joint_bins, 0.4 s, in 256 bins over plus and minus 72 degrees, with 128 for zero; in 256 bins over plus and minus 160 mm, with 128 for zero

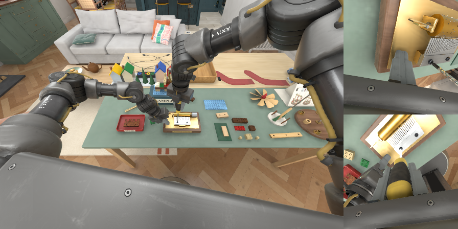R joints 118 -12 -126 90 -48 27 -148, 492 43 218, 1 0 -100, -31 -95 0, 29. L joints 75 34 -101 105 -45 -10 -18, 486 105 54, 8 -48 -88, 15 -86 48, 0. Torso joints 781. Base. Head 10 54. Camera 120 13 667, 57 10 -81, 17 -98 0

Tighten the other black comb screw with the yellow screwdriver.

125 129 130 128 125 125 143 0 128 128 128 128 128 128 128 1 128 128 128 128 128 128
